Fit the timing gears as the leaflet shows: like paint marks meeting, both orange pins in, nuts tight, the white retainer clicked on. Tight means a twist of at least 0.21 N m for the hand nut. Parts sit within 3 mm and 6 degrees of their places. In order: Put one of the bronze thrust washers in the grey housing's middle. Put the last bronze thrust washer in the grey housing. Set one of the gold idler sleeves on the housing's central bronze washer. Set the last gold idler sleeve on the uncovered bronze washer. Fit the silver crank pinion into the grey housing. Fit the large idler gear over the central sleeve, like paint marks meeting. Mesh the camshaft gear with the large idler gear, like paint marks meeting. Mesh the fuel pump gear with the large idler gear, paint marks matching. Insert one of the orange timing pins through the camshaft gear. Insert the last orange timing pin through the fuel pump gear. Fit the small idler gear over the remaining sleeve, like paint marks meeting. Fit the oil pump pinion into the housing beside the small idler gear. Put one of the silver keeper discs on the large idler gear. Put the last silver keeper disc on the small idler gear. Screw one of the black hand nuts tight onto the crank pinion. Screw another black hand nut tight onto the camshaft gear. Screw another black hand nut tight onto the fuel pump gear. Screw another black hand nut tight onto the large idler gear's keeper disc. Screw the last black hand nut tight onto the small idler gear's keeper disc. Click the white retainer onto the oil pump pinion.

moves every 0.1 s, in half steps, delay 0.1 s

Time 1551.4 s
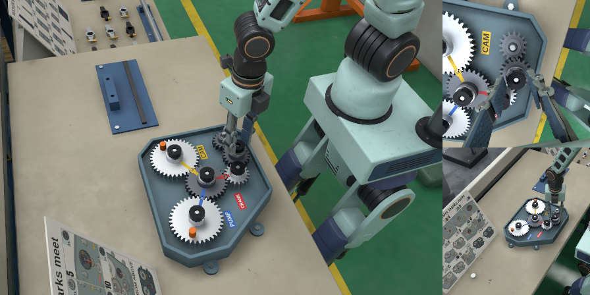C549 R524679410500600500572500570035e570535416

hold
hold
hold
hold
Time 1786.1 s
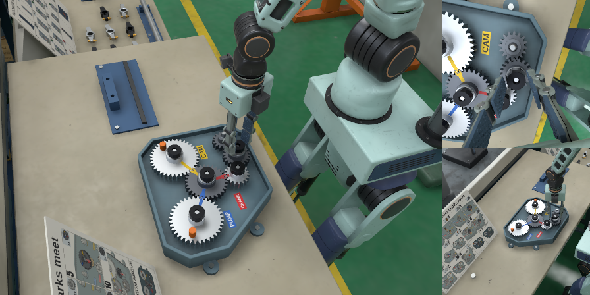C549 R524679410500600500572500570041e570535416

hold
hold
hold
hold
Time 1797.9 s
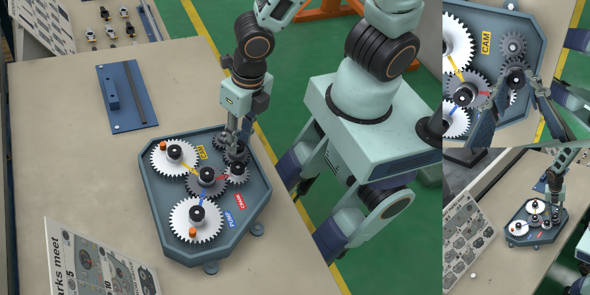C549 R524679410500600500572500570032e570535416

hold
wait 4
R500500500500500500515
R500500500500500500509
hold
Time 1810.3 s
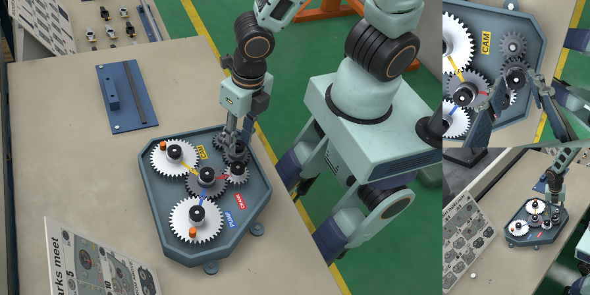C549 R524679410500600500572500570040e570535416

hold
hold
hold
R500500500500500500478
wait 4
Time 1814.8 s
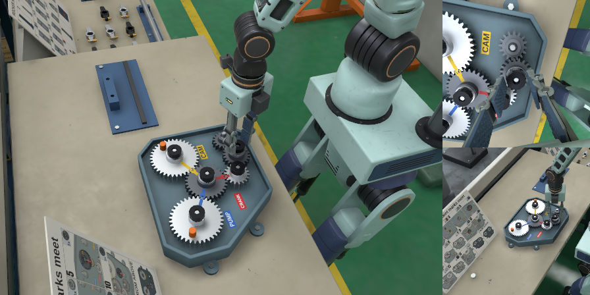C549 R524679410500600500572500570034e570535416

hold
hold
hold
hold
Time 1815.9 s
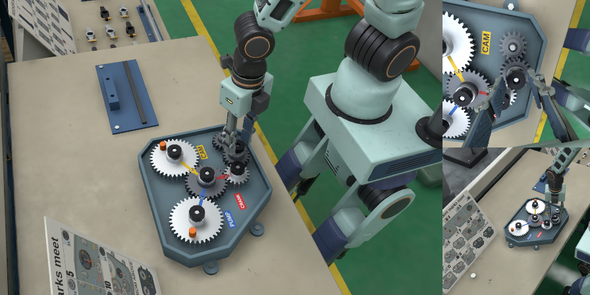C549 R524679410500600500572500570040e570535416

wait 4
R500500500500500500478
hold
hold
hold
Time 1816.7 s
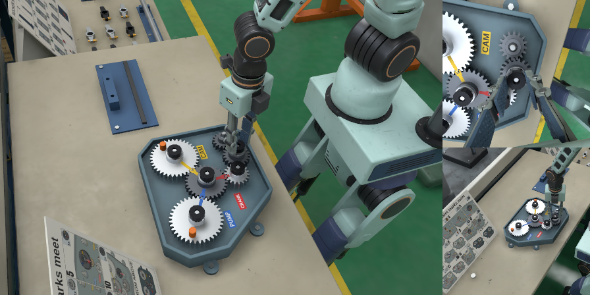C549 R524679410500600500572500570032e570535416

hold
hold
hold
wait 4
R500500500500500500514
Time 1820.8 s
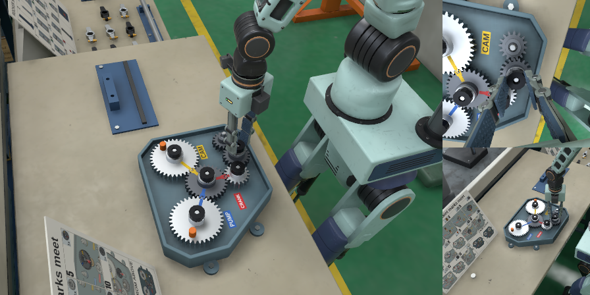C549 R524679410500600500572500570032e570535416

hold
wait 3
R500500500500500500514
R500500500500500500509
hold
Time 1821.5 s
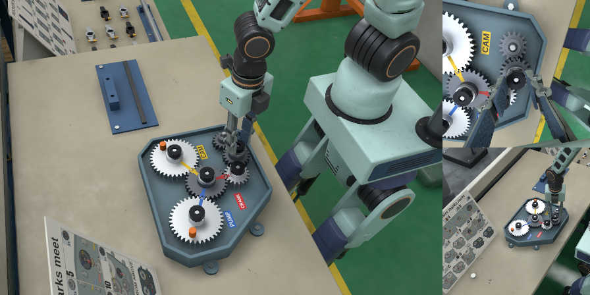C549 R524679410500600500572500570038e570535416

hold
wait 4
R500500500500500500478
hold
hold
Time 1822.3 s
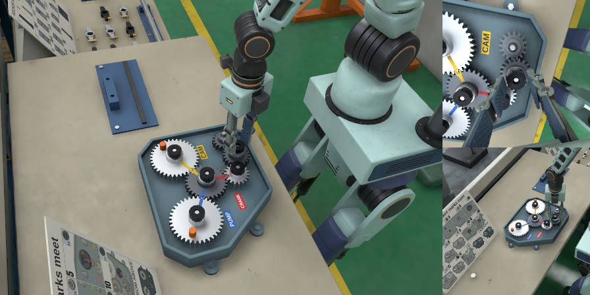C549 R524679410500600500572500570034e570535416

hold
hold
hold
hold
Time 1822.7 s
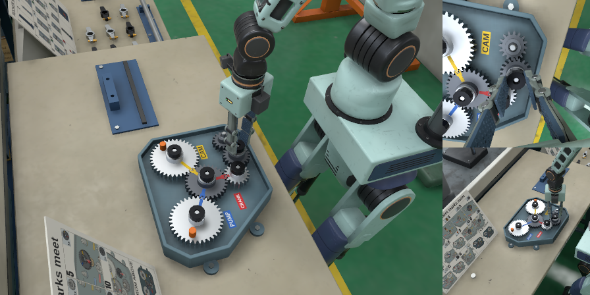C549 R524679410500600500572500570031e570535416

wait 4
R500500500500500500514
R500500500500500500509
hold
hold
hold
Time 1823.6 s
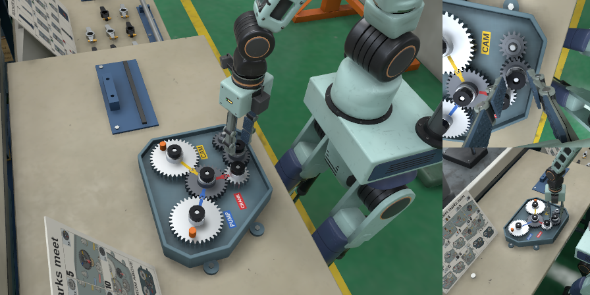C549 R524679410500600500572500570041e570535416

hold
hold
hold
R500500500500500500478
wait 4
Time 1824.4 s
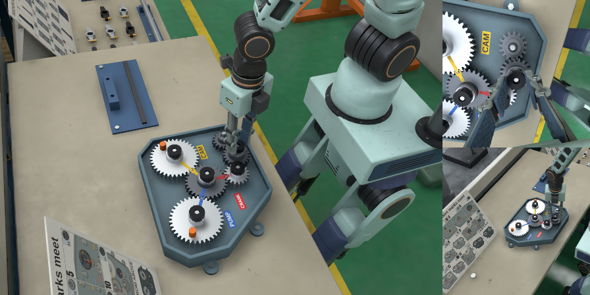C549 R524679410500600500572500570032e570535417

hold
hold
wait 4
R500500500500500500514
R500500500500500500509
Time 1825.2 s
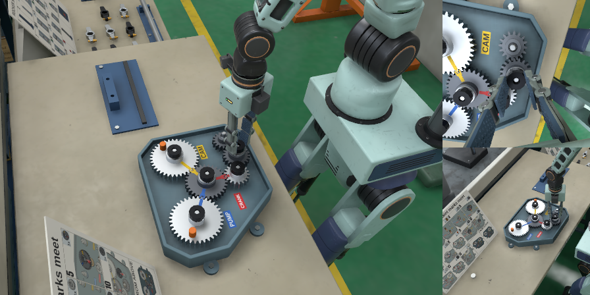C549 R524679410500600500572500570031e570535416

hold
hold
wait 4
R500500500500500500478
hold
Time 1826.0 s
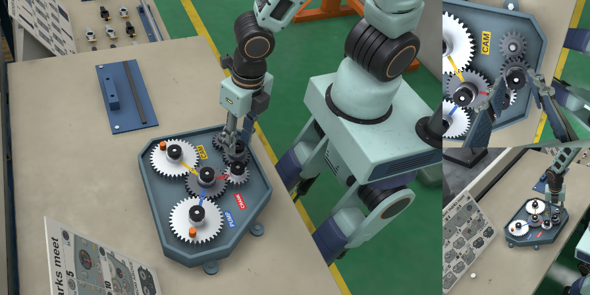C549 R524679410500600500572500570041e570535416

hold
hold
hold
hold
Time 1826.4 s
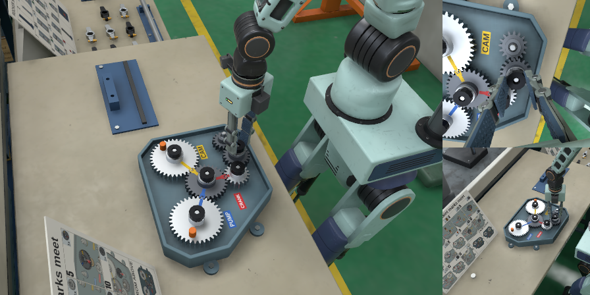C549 R524679410500600500572500570032e570535416

hold
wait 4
R500500500500500500514
R500500500500500500509
hold
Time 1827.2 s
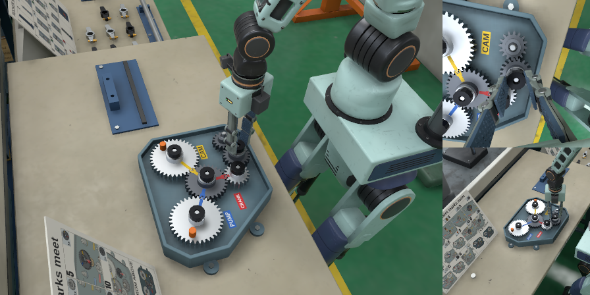C549 R524679410500600500572500570035e570535416

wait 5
R500500500500500500478
hold
hold
hold
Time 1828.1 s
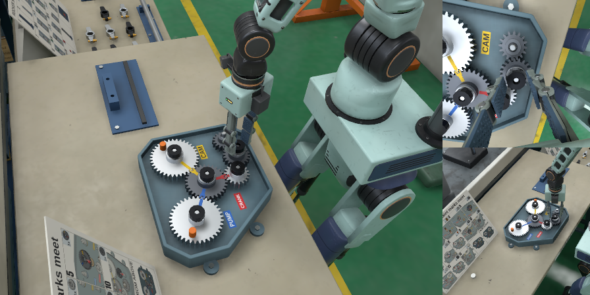C549 R524679410500600500572500570035e570535416

hold
hold
hold
hold
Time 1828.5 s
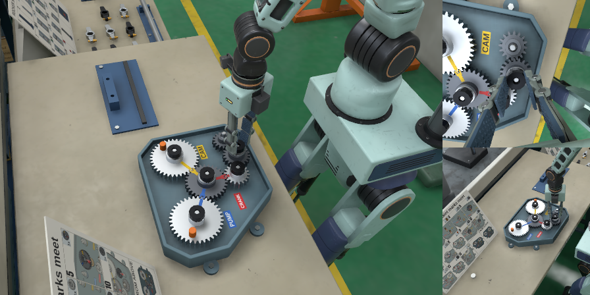C549 R524679410500600500572500570031e570535416

hold
hold
hold
R500500500500500500514
R500500500500500500509
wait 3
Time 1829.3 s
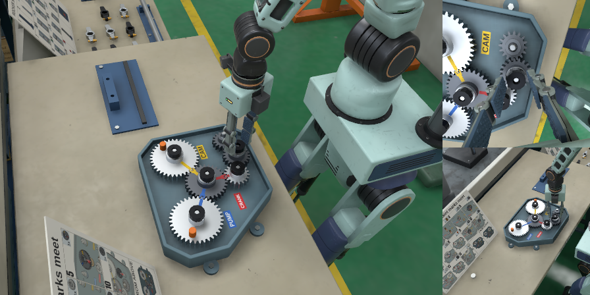C549 R524679410500600500572500570041e570535416

hold
hold
hold
R500500500500500500478
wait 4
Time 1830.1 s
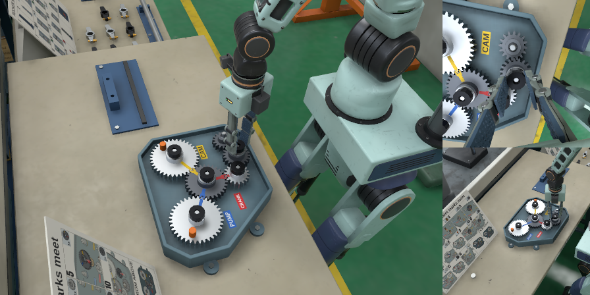C549 R524679410500600500572500570032e570535416

hold
hold
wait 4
R500500500500500500515
R500500500500500500509
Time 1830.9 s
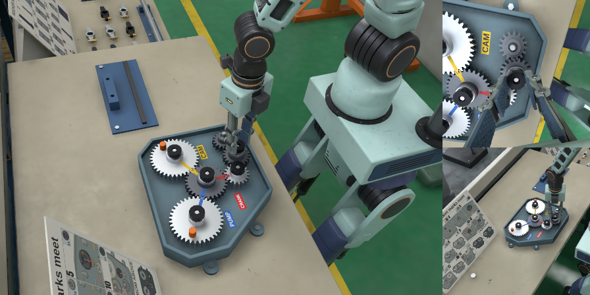C549 R524679410500600500572500570031e570535416

hold
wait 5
R500500500500500500478
hold
hold
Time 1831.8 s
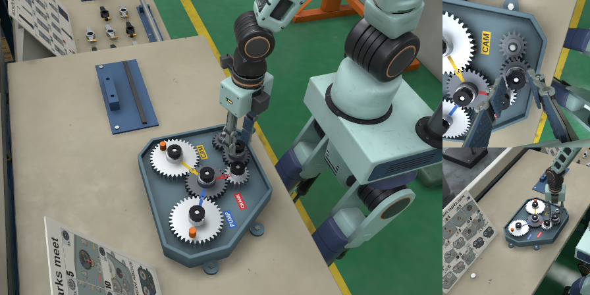C549 R524679410500600500572500570040e570535416

hold
hold
hold
hold
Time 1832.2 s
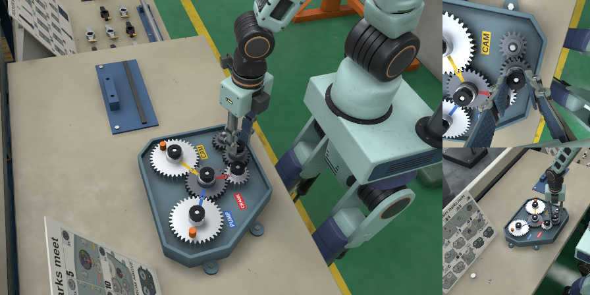C549 R524679410500600500572500570032e570535416

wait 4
R500500500500500500514
R500500500500500500509
hold
hold
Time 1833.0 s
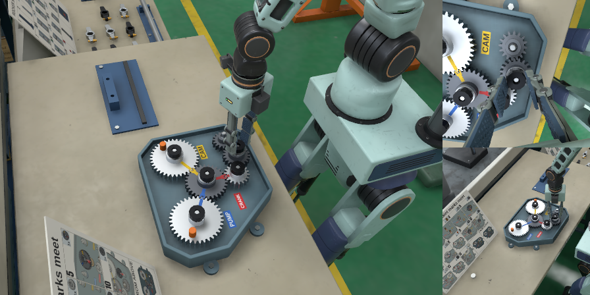C549 R524679410500600500572500570039e570535416

hold
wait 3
R500500500500500500478
hold
hold
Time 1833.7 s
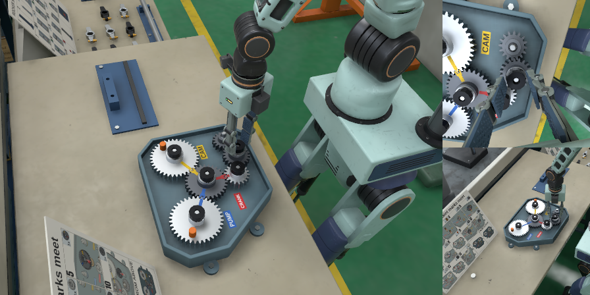C549 R524679410500600500572500570034e570535416

hold
hold
hold
hold
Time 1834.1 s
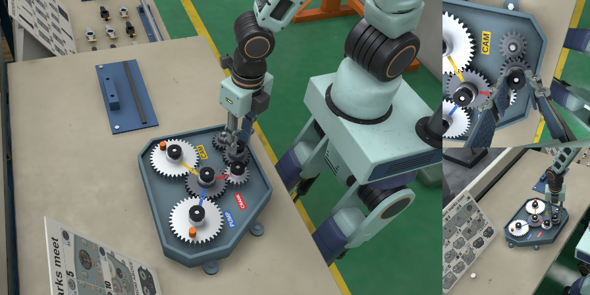C549 R524679410500600500572500570031e570535416

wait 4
R500500500500500500514
R500500500500500500509
hold
hold
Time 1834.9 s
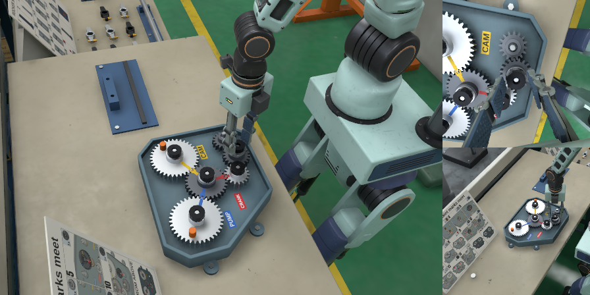C549 R524679410500600500572500570040e570535416

hold
hold
hold
hold
R500500500500500500478
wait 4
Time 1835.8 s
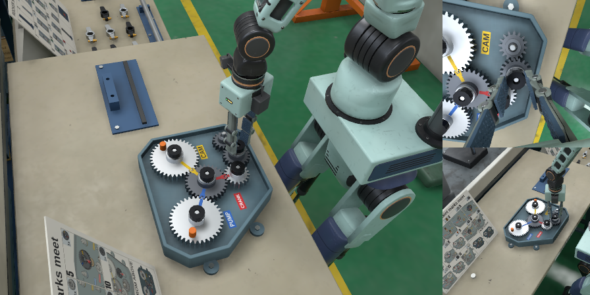C549 R524679410500600500572500570032e570535417

hold
hold
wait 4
R500500500500500500514
R500500500500500500509
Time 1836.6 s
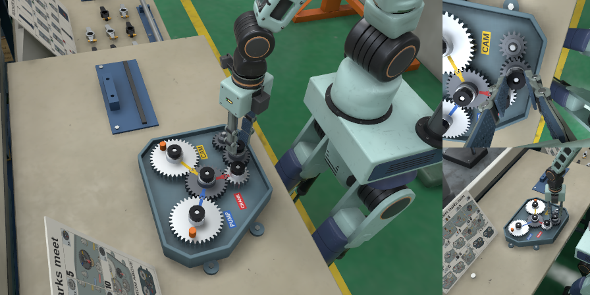C549 R524679410500600500572500570031e570535416

hold
hold
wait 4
R500500500500500500478
hold
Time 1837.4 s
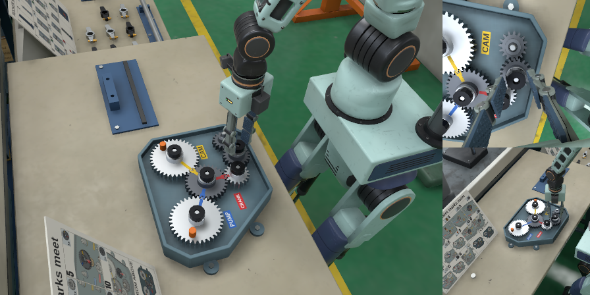C549 R524679410500600500572500570041e570535416

hold
hold
hold
hold
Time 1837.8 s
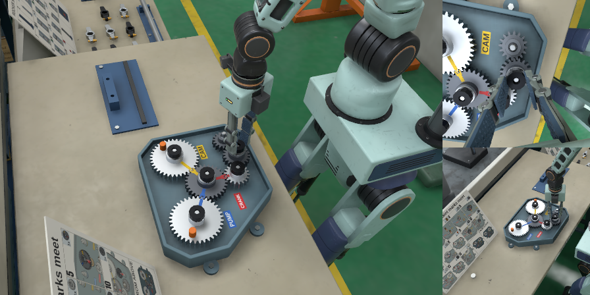C549 R524679410500600500572500570032e570535416

hold
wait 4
R500500500500500500515
R500500500500500500509
hold
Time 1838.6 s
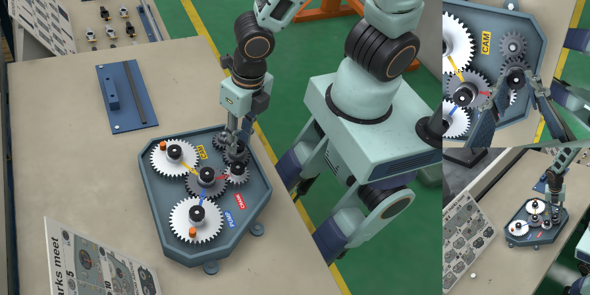C549 R524679410500600500572500570033e570535416

hold
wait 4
R500500500500500500478
hold
hold
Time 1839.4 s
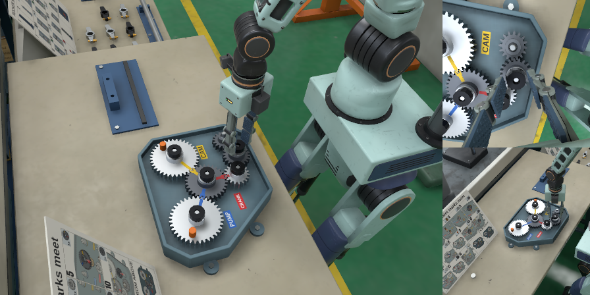C549 R524679410500600500572500570038e570535416

hold
hold
hold
hold
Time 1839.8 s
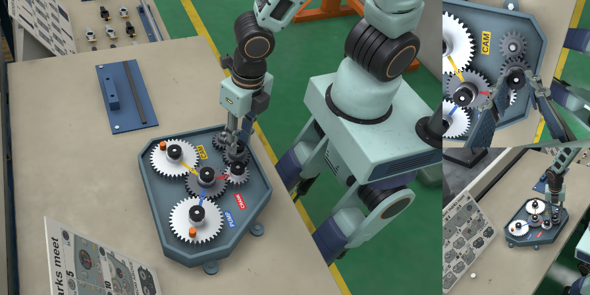C549 R524679410500600500572500570031e570535416

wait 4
R500500500500500500515
R500500500500500500509
hold
hold
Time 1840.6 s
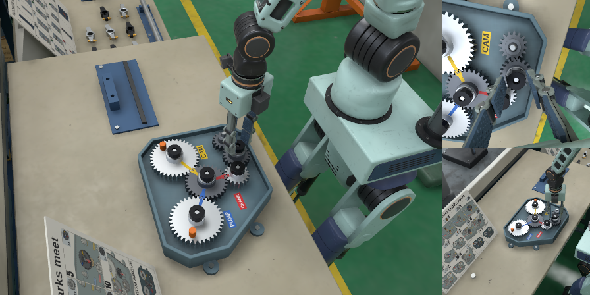C549 R524679410500600500572500570045e570535416

hold
hold
hold
hold
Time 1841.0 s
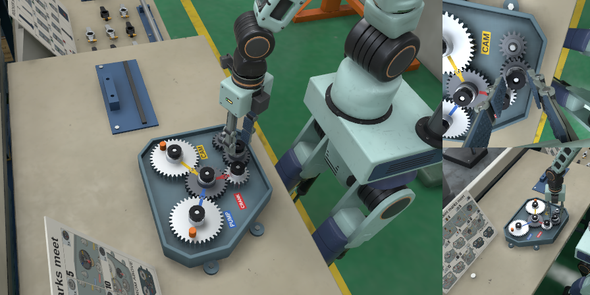C549 R524679410500600500572500570041e570535416

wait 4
R500500500500500500478
hold
hold
hold
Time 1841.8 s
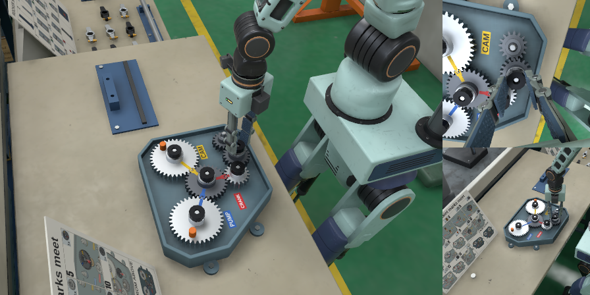C549 R524679410500600500572500570032e570535416

hold
hold
hold
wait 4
R500500500500500500515
